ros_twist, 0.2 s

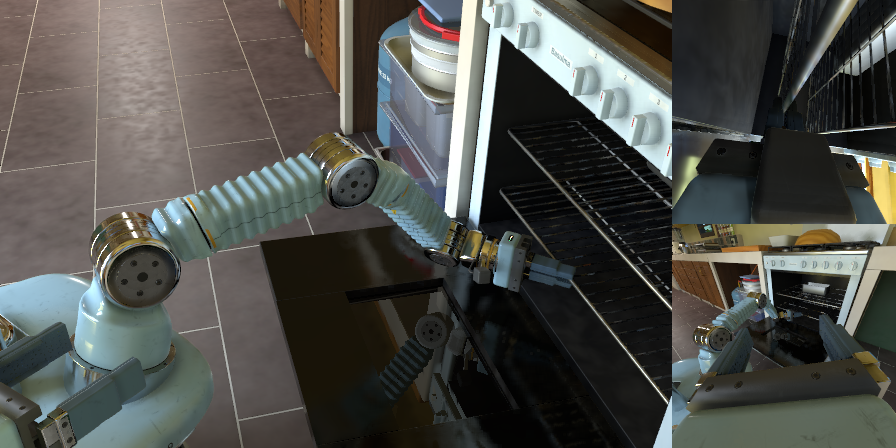R 380 -64 799, -2 100 -7, 99 3 16, 94. L 505 771 416, 98 21 -1, 1 1 100, 8. Camera 838 -296 1266, -51 64 -57, 78 62 -1

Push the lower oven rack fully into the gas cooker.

right_twist: {linear: {x: 0.002, y: 0.005, z: 0.000}, angular: {x: 0.00, y: 0.00, z: 0.00}}
right_gripper: {position: 0.094}
left_twist: {linear: {x: -0.009, y: -0.013, z: -0.003}, angular: {x: 0.00, y: 0.00, z: 0.00}}
left_gripper: {position: 0.048}
